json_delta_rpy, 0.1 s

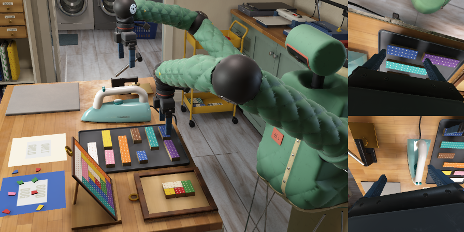R 527 -569 1135, 0 0 -100, 0 100 0, 110. L 476 -311 954, -1 0 -100, 24 97 0, 101. Camera 1068 862 1669, -42 -78 -46, -89 46 3

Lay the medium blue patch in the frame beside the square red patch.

{"right": {"position": {"x": 0.1, "y": 0.6, "z": 0.2}}, "left": {"position": {"x": -0.7, "y": -3.0, "z": -2.5}}}
